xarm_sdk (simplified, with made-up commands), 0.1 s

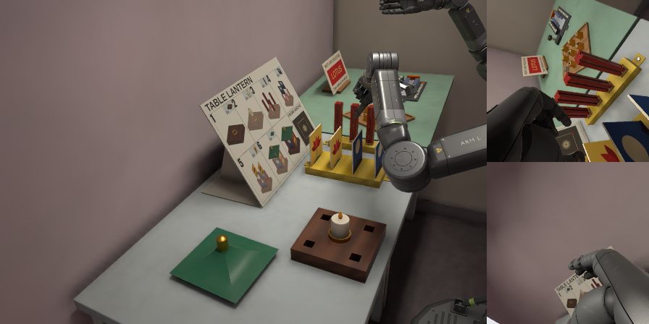R 443 -253 492, 16 99 3, 99 -17 3, 96, tips 15 -12 123, 21 106 124, 4 106 125, -13 107 122, -28 104 102. L 494 -17 209, 46 0 -89, 2 100 1, 23, tips 15 -21 124, 15 -73 125, 7 -43 74, -10 -40 66, -21 -39 59. Base. Camera 199 1169 725, 46 -74 -49, -87 -48 -9
right.set_servo_cartesian([442.8, -252.5, 491.8, 46.3, -87.8, -145.8])
right.set_gripper_position(850)
right.move_thumb(14.9, -12.0, 123.1)
right.move_index(21.1, 105.6, 124.2)
right.move_middle(3.9, 106.3, 125.3)
right.move_ring(-12.5, 106.7, 121.6)
right.move_little(-28.1, 104.4, 102.2)
left.set_servo_cartesian([493.8, -17.3, 208.7, 179.5, 27.7, 178.9])
left.set_gripper_position(202)
left.move_thumb(15.3, -20.6, 124.1)
left.move_index(15.2, -73.3, 125.4)
left.move_middle(6.6, -43.5, 74.3)
left.move_ring(-9.9, -40.1, 66.1)
left.move_little(-20.9, -39.4, 59.2)
base.move(0.0, 0.0, 0.0)

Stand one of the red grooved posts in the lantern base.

right.set_servo_cartesian([442.9, -252.4, 491.7, 48.3, -87.8, -147.8])
left.set_servo_cartesian([490.0, -71.3, 211.2, 180.2, 27.6, 179.6])
left.set_gripper_position(205)
left.move_thumb(15.3, -20.2, 124.1)
left.move_index(15.5, -73.2, 124.9)
left.move_middle(6.6, -43.5, 73.9)
left.move_ring(-10.1, -40.3, 65.5)
left.move_little(-21.5, -39.4, 59.3)
base.move(-0.1, 0.1, 0.0)
